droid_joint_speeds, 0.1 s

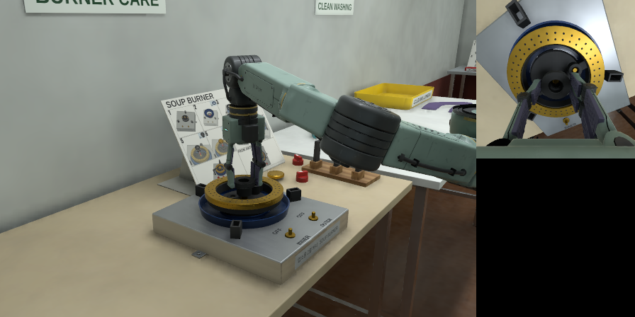R joints -75 107 79 101 71 97 1, 677 182 129, 0 0 -100, -49 -87 0, 50. Torso joints 589. Base. Camera 102 916 479, 60 -74 -31, -78 -63 -1

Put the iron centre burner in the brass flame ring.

[0.00, -0.03, 0.03, 0.03, 0.03, -0.03, -0.01, 0.66, 0.000, 0.000, 0.000, 0.00]
